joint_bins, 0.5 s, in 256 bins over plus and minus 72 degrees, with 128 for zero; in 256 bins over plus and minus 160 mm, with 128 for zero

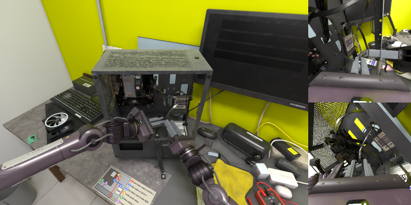R joints 4 31 -39 107 20 7 62, 570 -63 238, 86 44 26, 50 -65 -57, 24. L joints 55 43 -72 99 -13 0 47, 595 -31 227, 50 -83 -25, -86 -44 -27, 5. Torso joints 708. Base. Head 0 38. Camera 141 0 680, 79 0 -61, 0 -100 0

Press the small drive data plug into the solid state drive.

134 123 127 123 126 127 126 55 128 128 128 128 128 128 128 1 128 128 128 128 128 128
